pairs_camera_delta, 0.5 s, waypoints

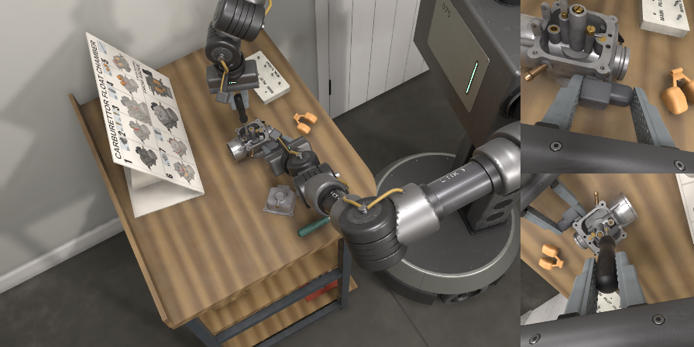R -49 -168 1254, 12 49 87, -99 12 7, 19. L 41 -73 1373, -31 -33 89, 88 -46 13, 50. Base. Camera 1989, -12 -49 -86

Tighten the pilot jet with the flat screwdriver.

R: position x=+0 y=+1 z=+2 rotation rx=+7.5 ry=+30.5 rz=+54.3 grip=-19 | L: position x=+0 y=+1 z=+2 rotation rx=-0.1 ry=+0.1 rz=+0.3 grip=-10 | base forward=+0 left=+0 turn_left=+0.0
